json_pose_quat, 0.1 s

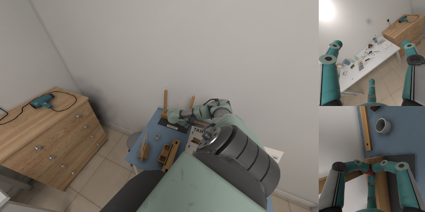R 312 -660 72, -15 -70 -70, 41 60 -69, 10, tips 0 -14 132, 9 4 130, -13 7 132. L 215 592 665, 95 9 -30, 8 -100 -4, 142, tips 0 82 147, 71 -41 147, -71 -41 147. Base. Head -48 43. Camera 79 -62 789, 49 -55 -68, -74 -67 0
{"right": {"position": [0.312, -0.660, 0.072], "rotation": [0.013, 0.225, 0.894, -0.388], "gripper": 0.010, "thumb": [0.000, -0.014, 0.132], "index": [0.009, 0.004, 0.130], "middle": [-0.013, 0.007, 0.132]}, "left": {"position": [0.215, 0.592, 0.665], "rotation": [0.038, -0.807, -0.021, -0.589], "gripper": 0.142, "thumb": [0.000, 0.082, 0.147], "index": [0.071, -0.041, 0.147], "middle": [-0.071, -0.041, 0.147]}, "base": [0.000, 0.000, 0.000], "head": [-0.839, 0.746]}

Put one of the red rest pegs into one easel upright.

{"right": {"gripper": 0.012, "thumb": [0.000, -0.016, 0.132], "index": [0.010, 0.005, 0.130], "middle": [-0.014, 0.008, 0.132]}, "left": {"rotation": [0.037, -0.807, -0.021, -0.589]}, "head": [-0.837, 0.745]}
